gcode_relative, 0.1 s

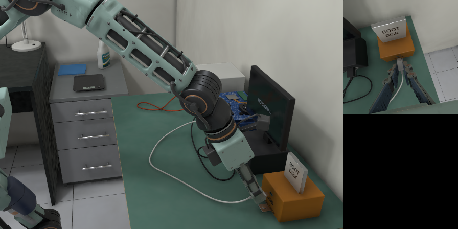R 639 -382 56, 47 -8 -88, -8 -100 5, 16. Base. Camera 272 -929 587, 26 84 -47, 96 -30 1

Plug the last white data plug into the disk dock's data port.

G91 G1 X2.3 Y-0.3 Z-0.1 A0.0 B0.0 C0.0 S0.0
